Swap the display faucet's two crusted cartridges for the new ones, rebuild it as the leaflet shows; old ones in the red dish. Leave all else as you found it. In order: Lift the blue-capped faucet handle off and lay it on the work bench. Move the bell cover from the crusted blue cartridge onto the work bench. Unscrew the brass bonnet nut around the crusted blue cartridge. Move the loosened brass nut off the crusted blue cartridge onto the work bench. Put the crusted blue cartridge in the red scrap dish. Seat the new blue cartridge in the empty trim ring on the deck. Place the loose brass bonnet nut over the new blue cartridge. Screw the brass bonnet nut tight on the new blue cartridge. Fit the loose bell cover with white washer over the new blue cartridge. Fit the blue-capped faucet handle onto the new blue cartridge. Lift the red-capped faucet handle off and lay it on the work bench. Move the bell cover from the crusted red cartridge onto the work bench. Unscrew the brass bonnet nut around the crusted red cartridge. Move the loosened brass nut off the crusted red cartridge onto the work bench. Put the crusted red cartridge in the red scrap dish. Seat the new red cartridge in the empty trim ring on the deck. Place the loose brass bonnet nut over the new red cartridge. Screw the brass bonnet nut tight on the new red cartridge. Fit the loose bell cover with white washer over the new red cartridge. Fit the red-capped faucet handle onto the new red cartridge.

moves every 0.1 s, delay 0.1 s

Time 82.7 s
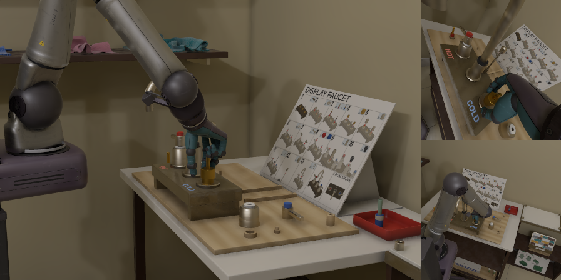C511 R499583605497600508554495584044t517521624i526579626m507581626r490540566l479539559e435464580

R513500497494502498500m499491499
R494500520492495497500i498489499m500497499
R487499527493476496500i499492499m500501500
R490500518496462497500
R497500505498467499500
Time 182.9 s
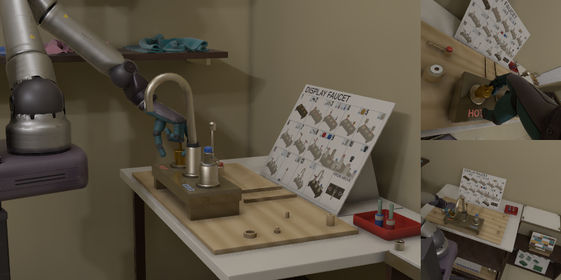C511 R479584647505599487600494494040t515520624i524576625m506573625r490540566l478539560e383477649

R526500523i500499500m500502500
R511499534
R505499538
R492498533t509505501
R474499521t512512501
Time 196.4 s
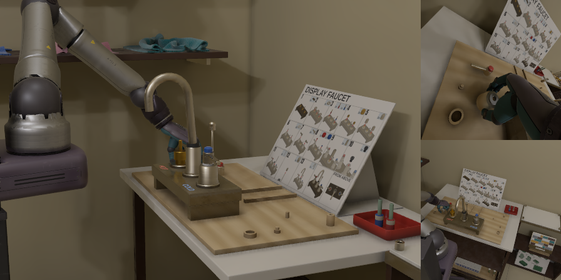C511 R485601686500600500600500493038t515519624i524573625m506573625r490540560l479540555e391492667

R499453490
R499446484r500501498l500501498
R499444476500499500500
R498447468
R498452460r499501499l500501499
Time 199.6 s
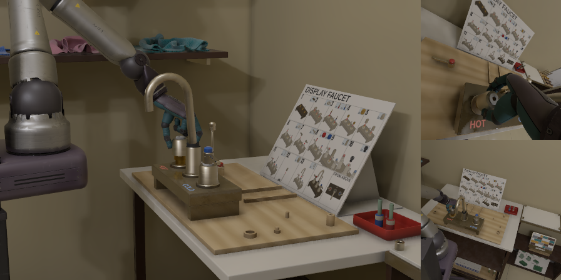C511 R483580654500600500600500494038t515519624i524572625m506572625r490542556l478542551e390470641

R500507498
R499507498
R500506498t502518496r500501499
R500506499
R500506499
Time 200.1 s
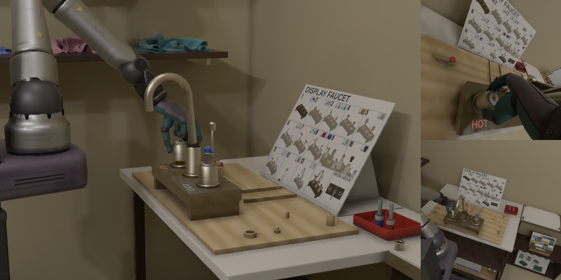C511 R483583654500600500600500494038t515519624i524573625m506572625r490543556l478542551e392471643

R500506499
R500506498
hold
hold
hold
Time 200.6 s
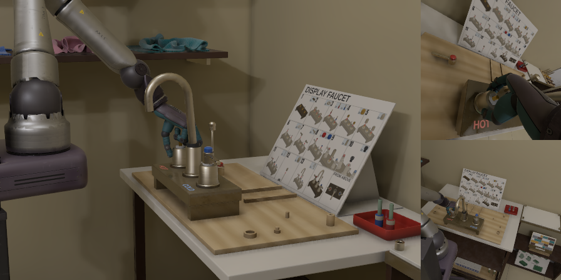C511 R483585654500600500600500494038t516519624i524573625m506572625r490543555l478542551e393471645

R499500499t501513498i499493499m500494499
Rt500505500i500498500m500498500
Rt500499500i500501500m500501500
Rt500497500i500503500m500503500
R500500499t500495500i500505500m500505500
Rt500491500i500510500m500510500r500498504l500498504
Rt499494500i500507500m500508500r500499503l500499503
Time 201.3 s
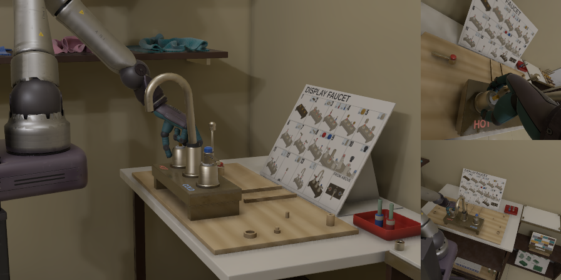C511 R483585654500600500600500493047t516515625i524578626m506577626r490543556l478542551e393471645

Rr500498506l501498505
Rm500501500r500499504l500500503
Rl500500503
Rr500500502l500500502
Rr500500502
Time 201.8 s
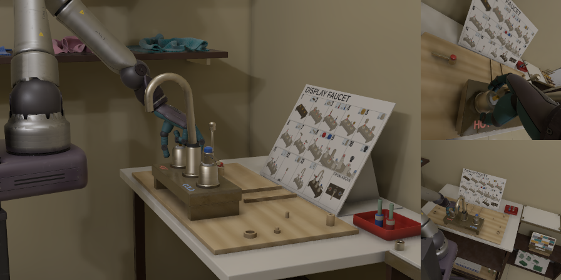C511 R483585654500600500600500494058t515510624i524583626m506584626r490540563l478540558e393471645

R500499499r500500502l501500501
R500494499r500500502l501500501
R500488498r500500502
R500477498l500499501
R500469499
R504465506500499500500
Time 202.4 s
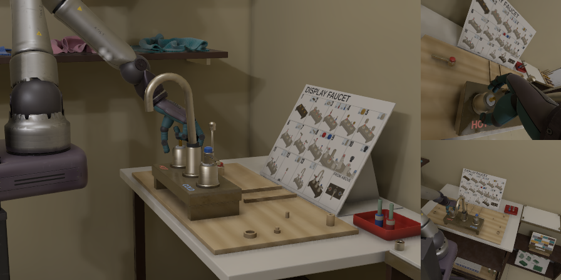C511 R483578654500600500600500494058t515510624i524583626m506584626r490540566l478539559e390469641

R510467515500498500500
R521480530500496500500
R530496542500494500500
R535513549500493500500
R537524551500493500500
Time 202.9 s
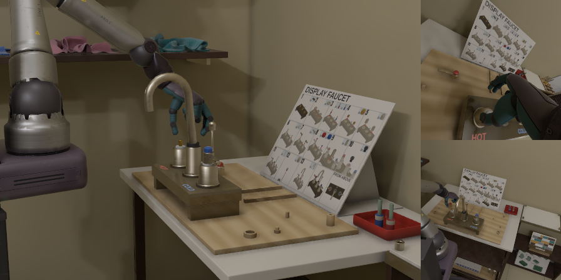C511 R491573666500600500600500500058t515510624i524583626m506584626r490540566l478539559e394470643

R535531550500492500500
R534536549501492500500
R532540546501493500500
R529542542501494500500
R522538532
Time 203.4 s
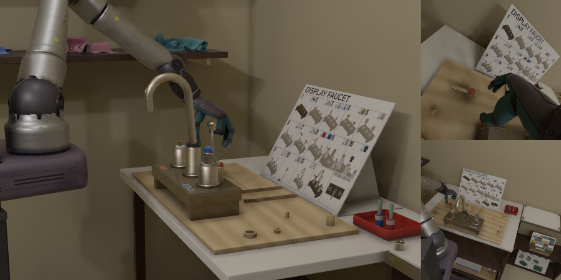C511 R506588687500600499600501510058t515510624i524583626m506584626r490540566l478539559e412482659

R514530520501497500500
R506518509
hold
R500502500
hold
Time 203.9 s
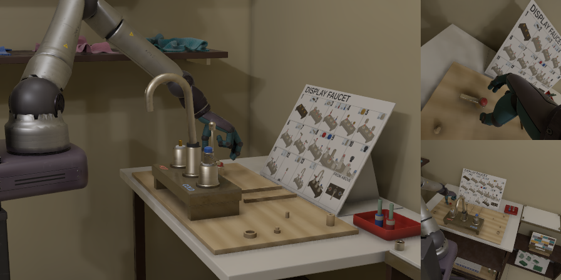C511 R509596692499600500599501512058t515510624i524583626m506584626r490540566l478539559e418488663

hold
R500506499t500505500i500495500m500495500
R500513499500500499500
R499522499t500505500i500495500m500495500
R499525499t500504500i500495500m500494500
R499524498t500504500i500494500m500494500
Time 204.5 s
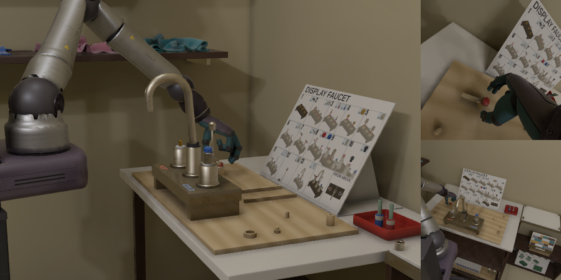C511 R509600693500600500599500513048t515515624i524578626m506578626r490540566l478539559e419491666

R500518498t500504500i500494500m500494500
R500511498t500504500i500494500m500494500
R500504499t500504500i500494500m500494500
Rt500504500i500494500m500494500
Rt500505500i500494500m500494500
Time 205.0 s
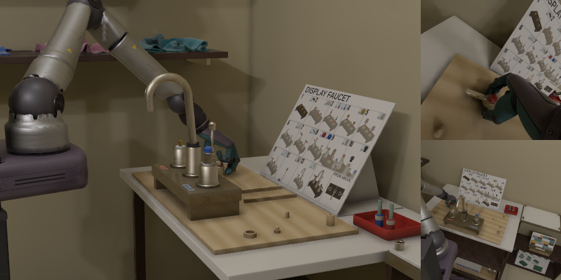C511 R509607692500600500599500512032t515521625i524568626m506568626r490540566l478539559e421494668

Rt500505500i500494500m500494500
Rt500505500i500494500m500494500
Rt500505500i500494500m500494500
Rt500505500i500498500m500499499
Rt500506498i499496498m500496497
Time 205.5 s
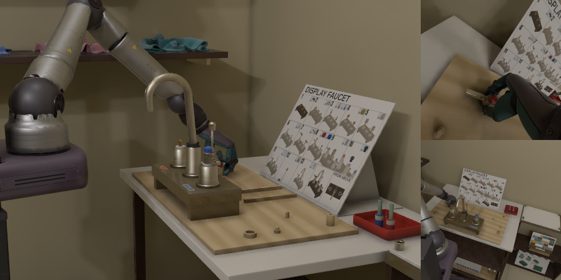C511 R509607692500600500599500512019t516527625i524560626m507562627r490540566l478539559e421494668

Rt501517495i498491497m499490496r500500498l501500498
Rt502526491i497486495m499485494r500500497
Rt502527490i497485494m499484493r500500497l501501497
R499494498t502528489i497484494m499484492r500500497
R499489498i497485494r500500497l500500498
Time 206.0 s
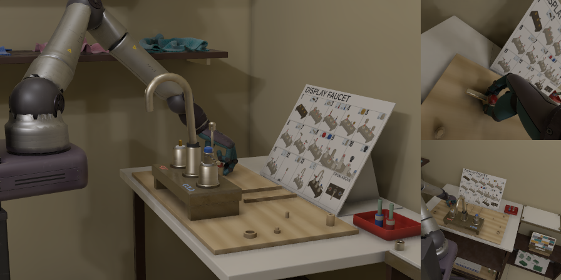C511 R509607693500600500599500512016t516529624i524559626m506561626r490540562l479540556e420494668

R499483498r500500497l500500498
R499478497t502527490r500500497l500500498
R494470491
R488462482501500500500m500484493r500501497l500501498
R481455471502500499500
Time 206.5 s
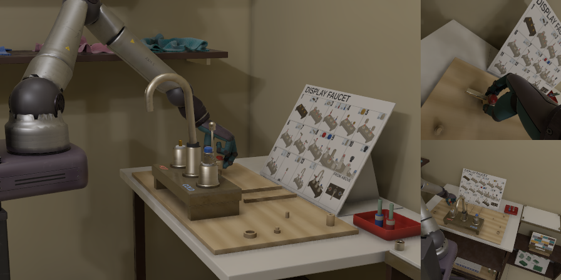C511 R508599691500600500599500512016t516529624i523559626m505561626r490540559l479540554e417487663

R475452462503500499500
R471451456503500499500r499501499l500501499
R468453453503501499500
R467455451502500499500
R467458451502500499500t501527489r500501499l500500499
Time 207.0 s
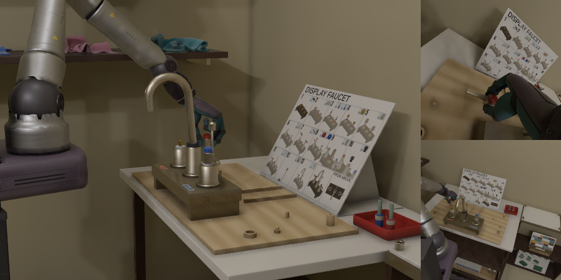C511 R497579676502600504599497512016t516529624i523559626m506561626r490542557l478542552e403470644

R469464454502500499500
R472470458
R475477463
R480486470
R485495477500500500500
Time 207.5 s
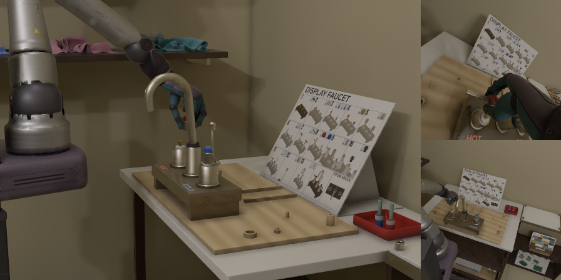C511 R485566658504600506599495512016t515529624i523559625m507561626r490542556l478542551e390462623

R492499486
R496500493
hold
hold
hold
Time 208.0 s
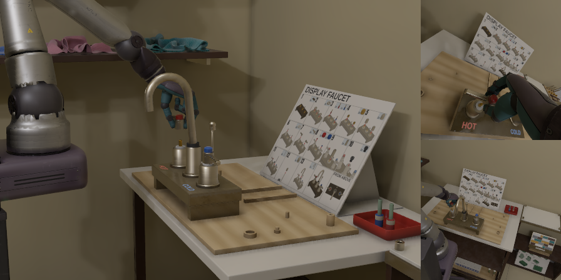C511 R482565654504600506599495512016t515529624i523559625m507561626r490542556l478542551e387461620

R500500499
R501502499
R501504499500500501500
R501506499
R501506499499500501500
R500507500
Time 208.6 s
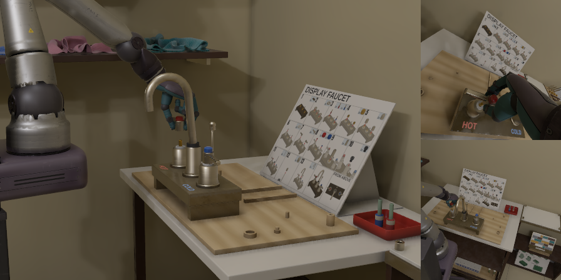C511 R482567654503600505599496512016t515529624i523559625m507561626r490542556l478542551e389461621

R500507500
R500507500499500501500
R501507499
R501506499
R501506499499500501500
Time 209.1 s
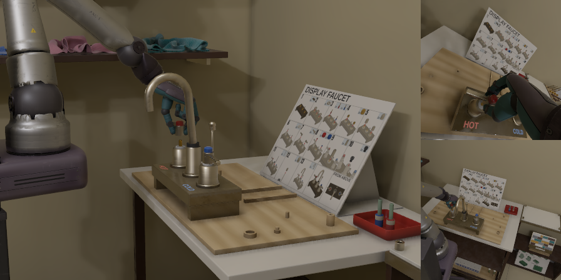C511 R482570654502600504599497512016t515529624i523559625m507561626r490542556l478542551e391462624

R500507499
R500507499
R500507499
R500507499
R500507498
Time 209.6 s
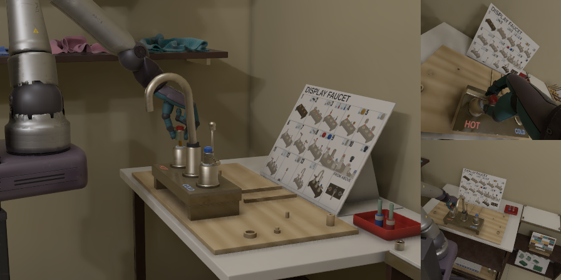C511 R483573654501600503599498512016t515529624i523559625m507561626r490542556l478542551e393463627

R500507498
R500506499
R500506499
R500504499501497500500
R500502498501495500500
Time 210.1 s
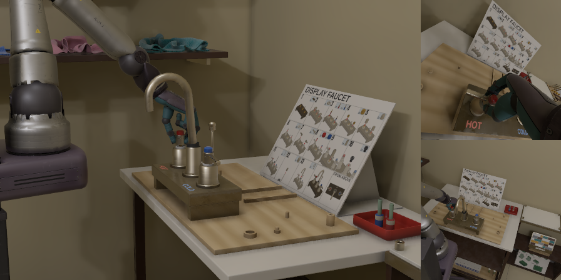C511 R483576654501600503599498512016t515529624i523559625m507561626r490542556l478542551e395463629

R500500498501494500500
hold
hold
R500499499500500500500
hold
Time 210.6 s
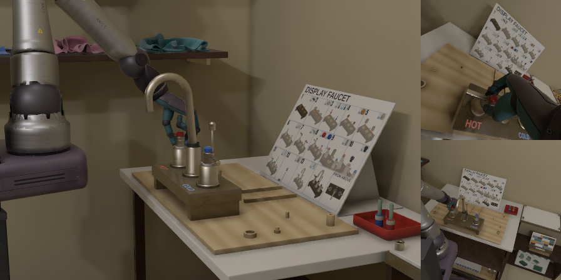C511 R483577654501600504598498518016t515529624i523559625m507561626r490542556l478542551e398462626

hold
Rt501516496i499492498m499491496
Rt500501500i500499500m500499500
Rt500498500i500502500m500502500
Rt500497500i500504500m500504500
